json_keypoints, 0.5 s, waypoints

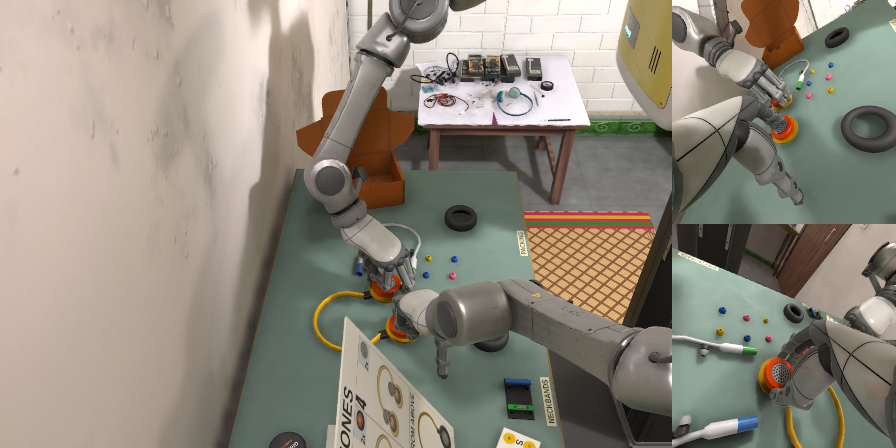R 516 103 30, 0 0 -100, -80 60 0, 46, tips 13 19 134, 26 81 135, 7 81 135, -11 43 70. L 456 247 39, 3 -3 -100, -50 87 -4, 104, tips 9 10 133, 26 -112 135, 7 -112 135, -11 -44 71. Camera 528 898 887, 7 -74 -67, -100 -3 -6
{"right": {"points": [516.5, 102.7, 149.8, 542.6, 83.1, 29.6, 489.6, 122.9, 29.9], "thumb": [13.4, 18.8, 133.7], "index": [25.5, 81.3, 135.4], "middle": [6.8, 81.3, 134.8], "ring": [-10.9, 43.4, 69.9]}, "left": {"points": [452.3, 250.8, 158.9, 424.8, 300.5, 36.4, 486.5, 193.3, 41.7], "thumb": [8.8, 9.8, 133.1], "index": [26.0, -112.2, 135.0], "middle": [6.9, -112.2, 134.9], "ring": [-10.6, -43.6, 71.0]}}

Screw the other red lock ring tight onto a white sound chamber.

{"right": {"points": [516.0, 103.4, 149.8, 524.3, 80.2, 29.7, 507.8, 127.8, 29.9], "thumb": [16.5, 51.5, 125.6], "index": [24.0, 64.2, 132.3], "middle": [6.4, 65.9, 130.7], "ring": [-10.9, 43.4, 64.0]}, "left": {"points": [453.8, 248.9, 151.2, 422.8, 302.1, 31.0, 485.0, 195.1, 31.4], "thumb": [9.0, 9.9, 133.1], "index": [25.1, -112.3, 134.9], "middle": [5.9, -110.2, 137.9], "ring": [-10.6, -43.6, 70.6]}}
